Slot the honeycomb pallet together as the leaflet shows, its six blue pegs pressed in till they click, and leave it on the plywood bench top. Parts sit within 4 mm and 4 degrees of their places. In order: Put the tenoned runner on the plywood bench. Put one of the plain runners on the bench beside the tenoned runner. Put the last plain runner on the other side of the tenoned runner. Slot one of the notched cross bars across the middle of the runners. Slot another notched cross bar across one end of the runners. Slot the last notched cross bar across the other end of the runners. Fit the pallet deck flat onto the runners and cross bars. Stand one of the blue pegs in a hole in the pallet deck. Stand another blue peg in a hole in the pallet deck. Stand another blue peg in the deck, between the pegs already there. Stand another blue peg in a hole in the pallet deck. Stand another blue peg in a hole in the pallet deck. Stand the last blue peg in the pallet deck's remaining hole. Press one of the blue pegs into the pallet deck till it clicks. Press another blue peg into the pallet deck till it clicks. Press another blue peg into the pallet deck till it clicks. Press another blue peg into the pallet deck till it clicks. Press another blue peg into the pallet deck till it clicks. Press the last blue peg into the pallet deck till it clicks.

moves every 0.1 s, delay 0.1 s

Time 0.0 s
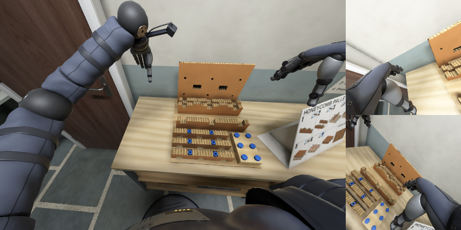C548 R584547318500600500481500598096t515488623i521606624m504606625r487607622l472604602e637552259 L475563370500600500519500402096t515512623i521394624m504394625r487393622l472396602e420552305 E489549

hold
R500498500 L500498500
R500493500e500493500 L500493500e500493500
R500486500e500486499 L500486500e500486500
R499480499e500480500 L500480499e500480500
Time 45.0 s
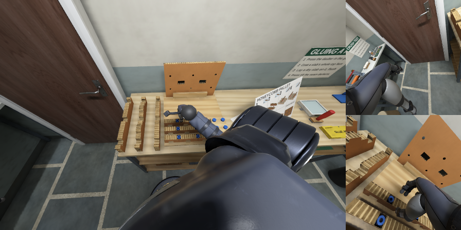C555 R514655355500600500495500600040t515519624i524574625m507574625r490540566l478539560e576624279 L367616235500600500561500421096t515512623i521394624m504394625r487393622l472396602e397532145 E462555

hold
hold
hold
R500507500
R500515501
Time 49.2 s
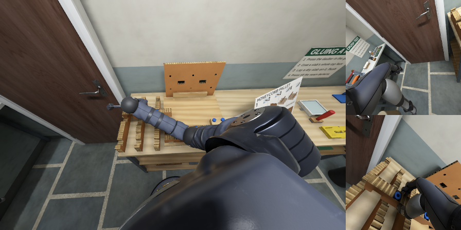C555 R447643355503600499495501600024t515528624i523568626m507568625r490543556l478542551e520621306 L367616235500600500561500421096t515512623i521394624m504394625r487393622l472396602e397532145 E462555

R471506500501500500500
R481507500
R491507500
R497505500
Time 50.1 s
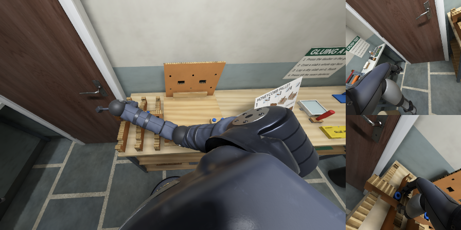C555 R438647355503600500495500600024t515528624i523568626m507568625r490543556l478542551e512618305 L367616235500600500561500421096t515512623i521394624m504394625r487393622l472396602e397532145 E462555

R500508500501500501500
R500517501501499502500
R501519501
R501517500500500501500
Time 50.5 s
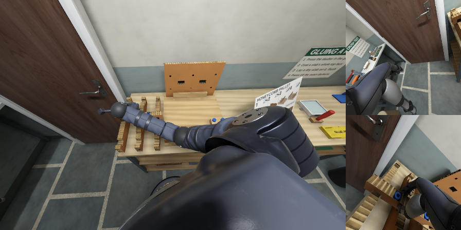C555 R438652356502600501494499600024t515528624i523568626m507568625r490543556l478542551e514620304 L367616235500600500561500421096t515512623i521394624m504394625r487393622l472396602e397532145 E462555

R500514499
R500512499
R500512500t501518494i499490497r500501500
R500513500
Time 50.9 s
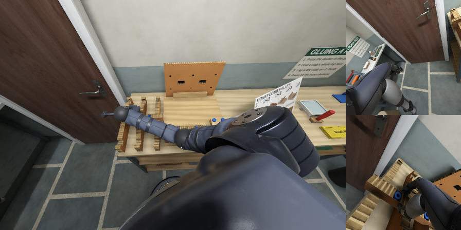C555 R438658356501600501495499600024t515528624i523568626m507568625r490543556l478542551e515621303 L367616235500600500561500421096t515512623i521394624m504394625r487393622l472396602e397532145 E462555

R500512500
R500509500
hold
R501501500
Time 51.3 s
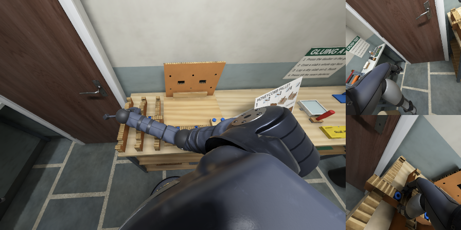C555 R437662356501600501494499600024t515528624i524567625m507568625r490543556l478542551e514621302 L367616235500600500561500421096t515512623i521394624m504394625r487393622l472396602e397532145 E462555

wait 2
Rt500510498i500495499m500496499
Rt501500500i500500501m500499500
Rt500499500i500502500m500501500
Rt500498500i500503500m500503500
Rt500497500i500504500m500504500
Rt500494500i500505500m500505500r500499502l500499501
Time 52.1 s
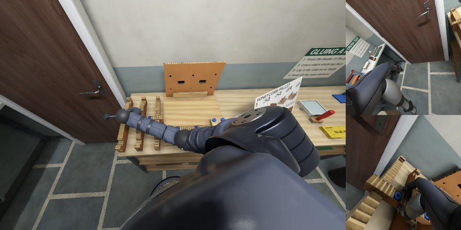C555 R438662355501600501494499600032t515524624i524572626m507572625r490543556l478542551e515621302 L367616235500600500561500421096t515512623i521394624m504394625r487393622l472396602e397532145 E462555

Rr500496504l501498505
Rr500499505l500499504
Rr500499503l501498504
Rr500500502l501499504
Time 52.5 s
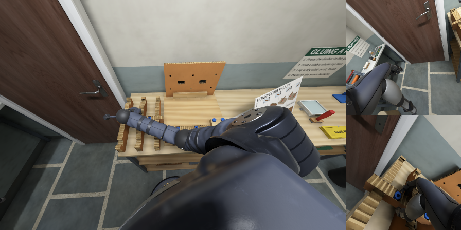C555 R438662355501600501495499600039t515520624i524574626m507574625r490541561l479539556e515621302 L367616235500600500561500421096t515512623i521394624m504394625r487393622l472396602e397532145 E462555

R500494500r500500502l501500504
R501484500r500500502e503498508
R509476499r500500502l500500502e511497516
R520473496r500500502e520501513
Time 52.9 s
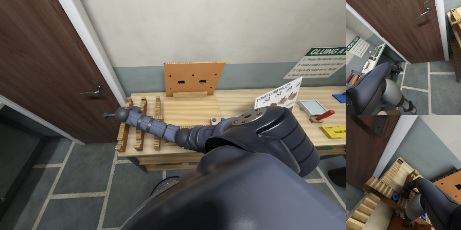C555 R439656355501600502495498600040t515520624i524574626m507574625r490541563l479539559e517620305 L367616235500600500561500421096t515512623i521394624m504394625r487393622l472396602e397532145 E462555

R532479494r500500502e528506505
R543490491r500500502
R549498490
R551501490
